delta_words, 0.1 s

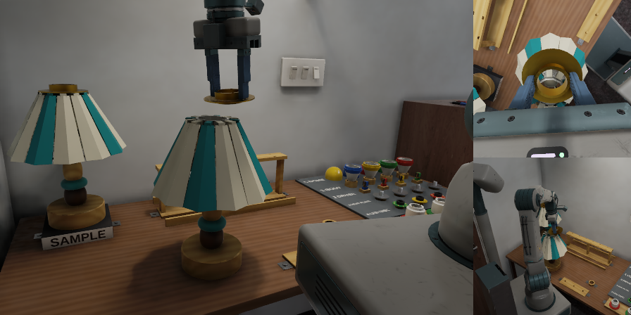R -13 39 607, 6 99 10, 83 0 -55, 52. Base. Camera 1157, 1 26 96, 100 -2 0

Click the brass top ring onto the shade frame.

R left 23 down 10 near 22 cw 2 close 3 B500500500
